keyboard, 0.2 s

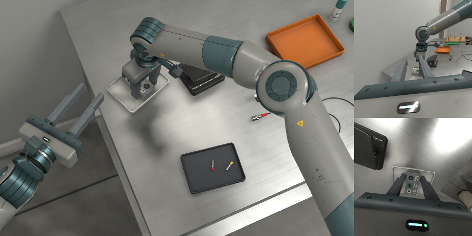R -41 1094 616, -7 100 6, -70 -1 -71, 56. L -156 901 485, 48 11 87, 87 0 -49, 40. Camera 1972, 4 90 43, 100 -5 0

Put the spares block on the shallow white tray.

R> r36
